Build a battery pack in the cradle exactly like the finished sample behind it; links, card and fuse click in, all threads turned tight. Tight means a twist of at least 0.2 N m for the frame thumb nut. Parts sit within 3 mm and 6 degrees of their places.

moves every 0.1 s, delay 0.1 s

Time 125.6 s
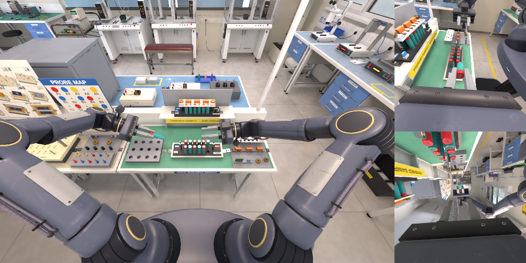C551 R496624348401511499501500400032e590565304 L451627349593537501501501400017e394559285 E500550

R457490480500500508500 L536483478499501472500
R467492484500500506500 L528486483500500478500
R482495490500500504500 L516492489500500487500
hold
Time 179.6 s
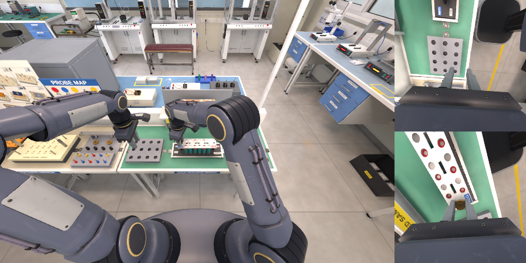C551 R475655358500600500466500406023e516557304 L428632341500600500500500400030e415540271 E500550

hold
R501500499500508500500
R501500499500517500500
R501500499500521500500e491501495
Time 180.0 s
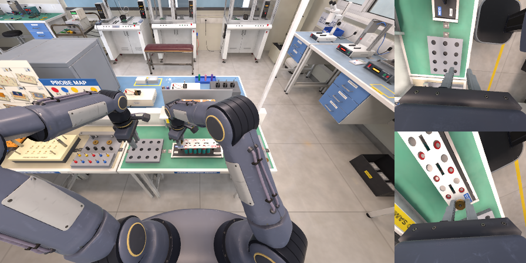C551 R475655358500600500455500410023e515557303 L428632341500600500500500400030e415540271 E500550

R501500499500522500500
R500500499500522500500
R501500499500522500500
R501500500500521500500
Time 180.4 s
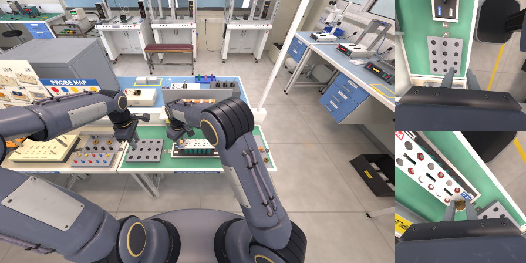C551 R475655358500600500430500429023e512557301 L428632341500600500500500400030e415540271 E500550

R501500500500521500500
R501500500500522500500
R501500499500522500500
R501500499500522500500
